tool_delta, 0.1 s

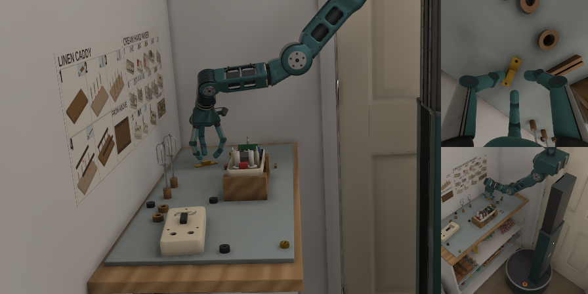R -81 475 1754, -3 100 -3, 29 -2 -96, 41, tips 0 -29 152, 25 14 152, -25 14 153. Base. Camera 527, -2 25 97, 100 8 0

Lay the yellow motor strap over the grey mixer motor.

R500498505502504488501t500500500i500500500m500501500 B500500500
